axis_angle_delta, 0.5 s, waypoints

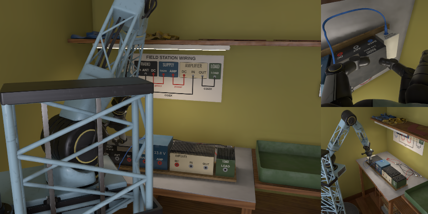R 596 -238 148, 48 10 -87, 71 54 45, 22, tips 0 -24 158, 30 125 157, 0 21 160, -30 125 157. Base. Camera -719 98 636, 88 -40 -24, -41 -91 1

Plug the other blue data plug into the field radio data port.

position: -2.7 -11.8 5.5; rotation: -0.39 0.49 -0.78 29.9; gripper: 2.2; index: 0.0 0.0 0.0; middle: 0.0 0.0 0.0; ring: 0.0 0.0 0.0
base: 0.0 0.0 0.0
